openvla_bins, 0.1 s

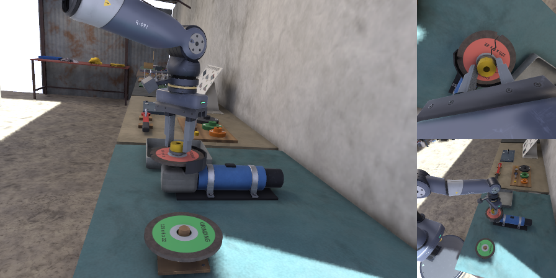R -70 11 675, -10 95 28, -85 -23 47, 40. Camera 320, 10 -96 -27

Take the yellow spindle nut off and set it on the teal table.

128 128 128 128 116 124 0
